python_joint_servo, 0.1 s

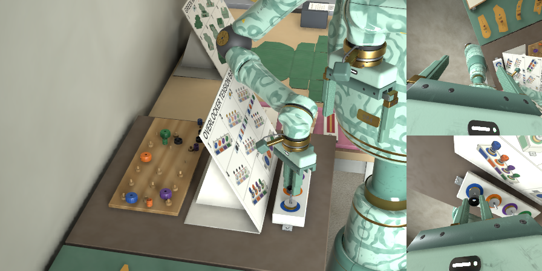R joints 31 39 -86 118 62 -98 124, 215 -140 91, 0 0 -100, -22 -98 0, 24. L joints 115 35 -103 111 -103 102 -139, 389 134 467, 0 0 -100, 0 -100 0, 110. Torso joints 547. Base. Camera 1264 729 1080, -56 -64 -53, -75 66 -1
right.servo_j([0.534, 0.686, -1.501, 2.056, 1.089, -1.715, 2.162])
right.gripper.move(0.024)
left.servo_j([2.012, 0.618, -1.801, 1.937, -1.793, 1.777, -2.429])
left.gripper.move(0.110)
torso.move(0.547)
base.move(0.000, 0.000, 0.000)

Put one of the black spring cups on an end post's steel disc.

right.servo_j([0.531, 0.687, -1.502, 2.055, 1.084, -1.709, 2.158])
right.gripper.move(0.015)
